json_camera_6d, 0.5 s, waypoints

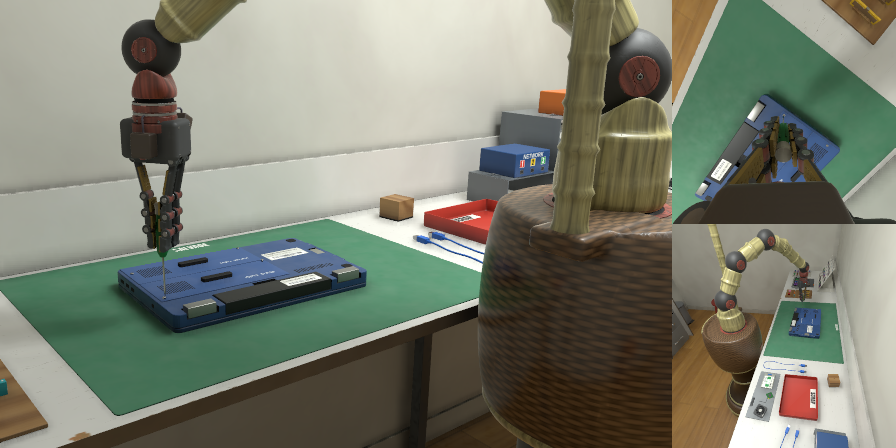R -268 18 1074, -2 96 27, -97 -8 24, 13. Base. Camera 448, 2 -96 -27
{"arm": {"position": [-0.268, 0.018, 1.074], "rotation": [-0.250, 0.257, -0.934, -0.968, -0.085, 0.236], "gripper": 0.013}, "base": [0.000, 0.000, 0.000]}

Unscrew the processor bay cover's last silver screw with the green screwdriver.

{"arm": {"position": [-0.269, 0.018, 1.075], "rotation": [-0.990, 0.020, -0.138, -0.139, -0.267, 0.954], "gripper": 0.000}, "base": [0.000, 0.000, 0.000]}
